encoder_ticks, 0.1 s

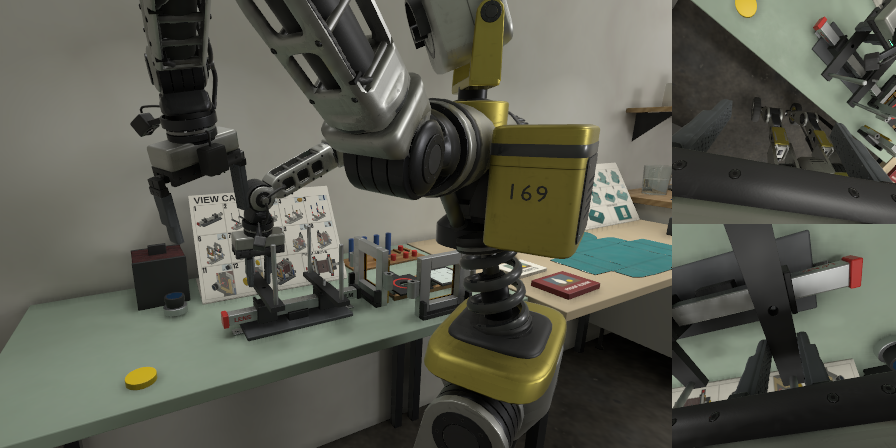R joints 92 -4 -118 66 -85 66 -83, 498 38 101, 13 -7 -99, 46 89 0, 29. L joints 5 130 -1 130 -46 57 27, 322 276 321, 13 -23 -97, -1 -97 23, 110. Torso joints 467. Base. Camera -161 613 450, 58 -78 -24, -80 -60 -1
3095,2000,709,2795,1079,2804,1108,29,2106,3528,2039,3525,1529,2693,2355,110,467,0,0,2048

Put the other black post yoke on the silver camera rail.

3085,1997,706,2786,1077,2799,1105,0,2106,3528,2039,3525,1529,2693,2355,110,467,0,0,2048
